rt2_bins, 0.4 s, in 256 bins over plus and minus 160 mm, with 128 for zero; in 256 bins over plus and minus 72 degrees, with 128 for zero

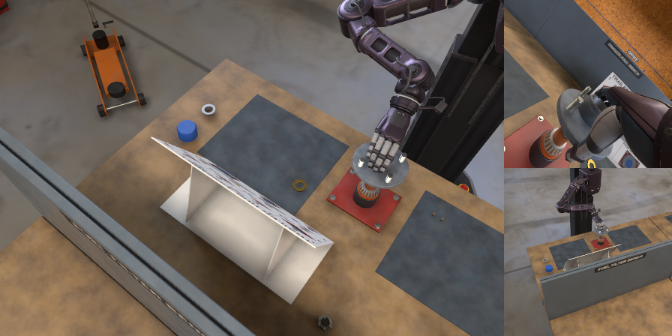R 520 -244 166, 34 -5 -94, 94 -8 34, 81, tips 13 -6 104, 17 97 97, 3 95 103, -11 92 101, -23 92 83. Base. Camera 1160 -315 974, -50 -22 -84, -40 92 0

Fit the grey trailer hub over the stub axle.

0 128 128 102 128 128 128 20 128 128 128 128 129 128 128 128 128 129 126 129 128 128 128 128 128 128
